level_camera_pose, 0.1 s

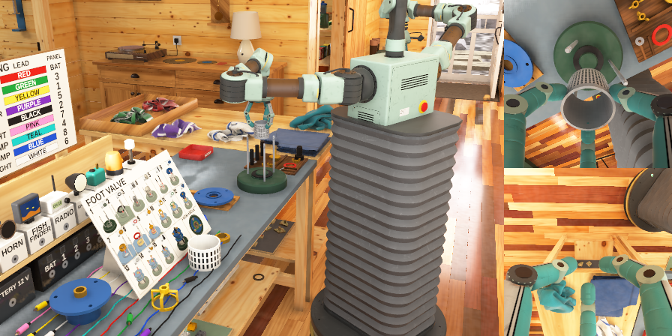R 660 431 2402, 0 100 0, -78 0 -62, 30, tips 0 -23 146, 20 12 147, -20 12 147. L 29 568 1927, 0 100 0, 38 0 92, 53, tips 0 35 146, 30 -17 146, -29 -17 146. Base. Camera 1601, 0 36 93, 100 1 0
R665608851500600500422500438030t500500500i500500500m500500500 L507642732500600500538500592053t500500500i500500500m500500500 B500500500

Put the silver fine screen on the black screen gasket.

R665608850500600500422500438030i499499501m500499501 L507652732500600500538500592038t500490497i487508496m513508496
